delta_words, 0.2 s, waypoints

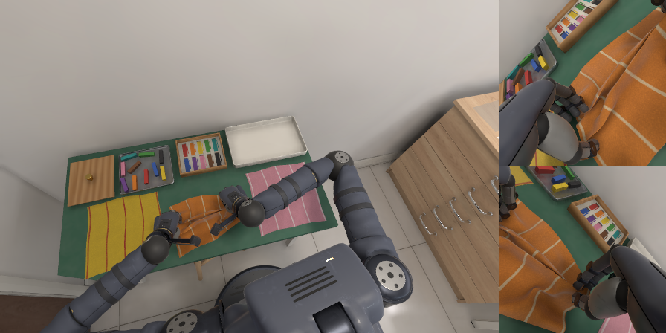R -42 864 305, -1 100 3, -53 -3 85, 2, tips 15 38 124, 21 54 126, 4 57 125, -13 50 121, -28 52 109. L -218 907 236, 0 100 0, 10 0 -99, 42, tips 15 -18 125, 21 -74 125, 4 -76 125, -13 -75 122, -28 -77 109. Base. Camera 924, 3 88 47, 100 -3 0

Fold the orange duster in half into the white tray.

R right 0 close 2t500501500i500498499m500500500r500501500l500500500 L away 2 close 5t500498500i500501500m500501500r500505500l500505500 B500500500
